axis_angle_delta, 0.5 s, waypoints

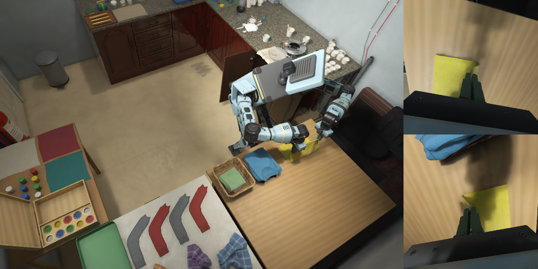R 539 -110 862, 10 0 -100, -100 1 -10, 4. L 536 114 870, 10 1 -100, 100 -1 10, 3. Base. Camera 1040 -1101 2361, -49 27 -83, 45 89 3

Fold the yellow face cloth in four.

right position: -4.2 -0.2 -2.6; rotation: 0.00 -1.00 0.01 3.0; gripper: 0.0
left position: -5.0 -0.1 -2.8; rotation: -0.02 -1.00 0.02 2.8; gripper: 0.4
